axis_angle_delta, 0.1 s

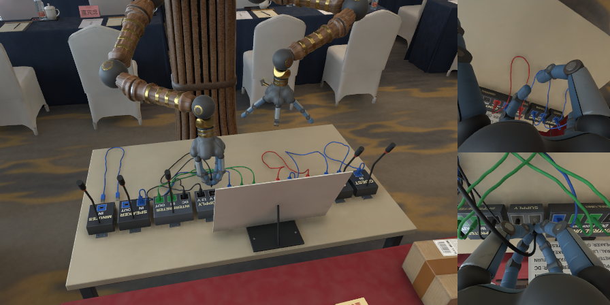R 788 -96 102, 24 2 -97, 69 70 19, 7, tips 0 -13 178, 15 1 178, 0 14 177, -11 0 177. L 527 236 162, 0 0 -100, -94 34 0, 23, tips 0 21 163, 146 0 157, 0 -22 163, -146 0 157. Base. Camera 1768 -221 965, -79 15 -60, 19 98 0

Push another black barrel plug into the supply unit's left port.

right position: 0.1 0.0 -0.2; rotation: 0.41 -0.91 0.01 0.2; gripper: 0.0; thumb: 0.0 1.6 -1.0; index: -2.3 0.0 -1.5; middle: 0.0 -2.2 -1.4; ring: 2.2 0.0 -1.5
left gripper: 2.3; thumb: 0.0 0.0 0.0; index: 0.0 0.0 0.0; middle: 0.0 0.1 0.0; ring: 0.0 0.0 0.0
base: 0.0 0.0 0.0
